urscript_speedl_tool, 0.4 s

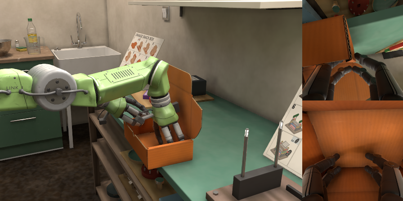R 56 448 866, 20 98 9, -37 -1 93, 62, tips 18 -39 147, 18 39 146, -18 39 146, -18 -39 146. L -34 398 988, 79 53 32, -25 -19 95, 7, tips 19 10 145, 18 -12 145, -18 -9 144, -18 7 143. Base. Camera 470, 0 32 95, 100 1 0

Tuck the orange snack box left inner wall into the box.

speedl(in_tool([0.000, 0.000, 0.000, 0.00, 0.00, 0.00]), a=5) # right
rq_move(159) # right
set_thumb([0.000, 0.000, 0.000]) # right
set_index([0.000, 0.000, 0.000]) # right
set_middle([0.000, 0.000, 0.000]) # right
set_ring([0.000, 0.000, 0.000]) # right
speedl(in_tool([0.003, -0.001, 0.003, 0.00, 0.00, 0.00]), a=5) # left
rq_move(255) # left
set_thumb([0.000, 0.000, 0.000]) # left
set_index([0.000, 0.003, -0.001]) # left
set_middle([0.000, 0.003, -0.001]) # left
set_ring([0.000, -0.003, -0.001]) # left
set_base([0.000, 0.000, 0.000])
